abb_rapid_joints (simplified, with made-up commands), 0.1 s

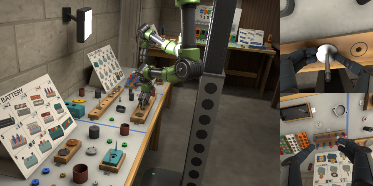R joints 24 -9 119 -37 -92 -119, 364 -420 209, 1 0 -100, 5 100 0, 60, tips 0 -39 145, 12 38 147, -12 38 147. L joints -40 -21 99 40 -63 103, 241 7 34, 1 0 -100, -22 -97 0, 41, tips 0 29 129, 12 -28 131, -12 -29 131. Torso joints 836. Base. Camera -20 1389 648, 20 -91 -36, -97 -24 8
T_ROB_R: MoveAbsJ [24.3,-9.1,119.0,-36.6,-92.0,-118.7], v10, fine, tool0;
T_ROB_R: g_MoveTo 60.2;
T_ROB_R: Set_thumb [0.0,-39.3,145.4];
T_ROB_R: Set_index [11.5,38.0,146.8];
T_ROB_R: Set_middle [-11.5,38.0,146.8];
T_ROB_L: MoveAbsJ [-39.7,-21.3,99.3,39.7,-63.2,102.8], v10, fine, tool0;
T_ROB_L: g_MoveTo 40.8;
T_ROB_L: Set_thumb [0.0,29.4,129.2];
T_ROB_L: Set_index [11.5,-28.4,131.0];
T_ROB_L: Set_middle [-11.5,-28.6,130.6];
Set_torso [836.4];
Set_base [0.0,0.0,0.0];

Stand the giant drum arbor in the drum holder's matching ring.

T_ROB_R: MoveAbsJ [24.3,-9.1,118.9,-36.6,-92.0,-118.7], v10, fine, tool0;
T_ROB_R: g_MoveTo 60.4;
T_ROB_R: Set_thumb [0.0,-38.6,145.8];
T_ROB_R: Set_index [11.5,38.4,146.8];
T_ROB_R: Set_middle [-11.5,38.4,146.8];
T_ROB_L: MoveAbsJ [-39.6,-21.1,98.6,39.9,-62.8,102.4], v30, fine, tool0;
T_ROB_L: g_MoveTo 25.8;
T_ROB_L: Set_thumb [0.0,16.7,123.5];
T_ROB_L: Set_index [11.5,-18.9,127.2];
T_ROB_L: Set_middle [-11.5,-19.1,127.1];
Set_base [0.1,-0.1,0.0];
